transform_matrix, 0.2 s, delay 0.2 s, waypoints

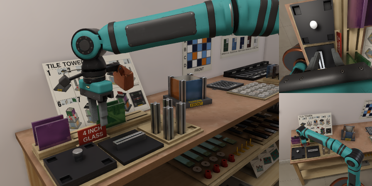R 438 543 118, 0 -1 -100, 96 27 0, 40. Base. Camera -189 708 371, 87 -42 -27, -45 -89 -5
matrix: -0.274 0.962 0.005 0.438 0.962 0.274 -0.006 0.543 -0.007 0.003 -1.000 0.118; gripper: 0.040
base: 0.000 0.000 0.000

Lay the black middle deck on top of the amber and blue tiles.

matrix: -0.194 0.981 -0.001 0.396 0.981 0.194 0.000 0.620 0.000 -0.001 -1.000 0.094
